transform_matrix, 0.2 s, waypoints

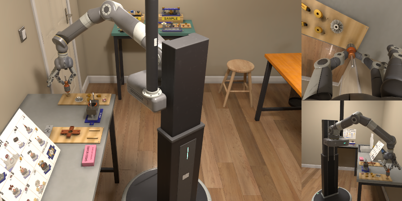R 682 313 941, 1 5 -100, 28 96 6, 16, tips 0 -21 175, 30 107 170, 0 18 177, -30 107 171. Base. Camera -1010 834 1863, 69 -49 -54, -58 -82 -1
matrix: -0.960 0.279 0.012 0.682 0.279 0.959 0.054 0.313 0.004 0.055 -0.998 0.941; gripper: 0.016; thumb: 0.000 -0.021 0.175; index: 0.030 0.107 0.170; middle: 0.000 0.018 0.177; ring: -0.030 0.107 0.171
base: 0.000 0.000 0.000

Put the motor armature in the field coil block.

matrix: -0.960 0.279 0.013 0.665 0.279 0.959 0.054 0.310 0.003 0.056 -0.998 0.964; gripper: 0.001; thumb: 0.000 -0.009 0.171; index: 0.030 0.099 0.175; middle: 0.000 -0.001 0.169
